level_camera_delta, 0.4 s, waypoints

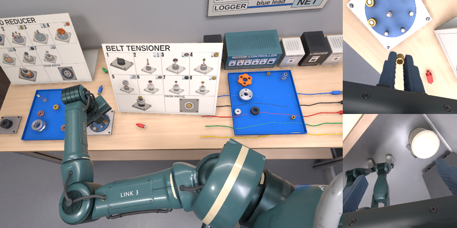R 730 534 21, 0 100 0, 85 0 -53, 110. L -332 703 277, 1 100 0, 77 -1 63, 13. Base. Camera 790, -9 92 39, 100 10 0

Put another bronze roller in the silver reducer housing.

R500500500 L464534497500500501495 B500500500
